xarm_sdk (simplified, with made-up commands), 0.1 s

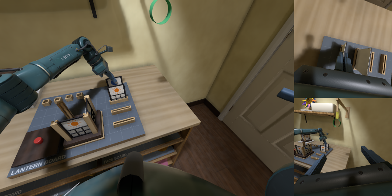R 278 -347 346, 87 49 -7, 48 -81 33, 110. L 645 121 116, 5 -46 -89, -97 -24 7, 3. Base. Camera 111 -8 477, 72 -7 -69, -10 -100 0
right.set_servo_cartesian([278.5, -347.1, 346.1, 102.1, -70.6, 107.7])
right.set_gripper_position(850)
left.set_servo_cartesian([645.0, 120.8, 115.7, 175.8, -27.4, -74.4])
left.set_gripper_position(23)
base.move(0.0, 0.0, 0.0)

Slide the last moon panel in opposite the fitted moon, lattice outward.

left.set_servo_cartesian([646.0, 120.7, 130.7, 175.8, -27.5, -74.4])
left.set_gripper_position(0)
base.move(-0.3, 0.2, 0.0)
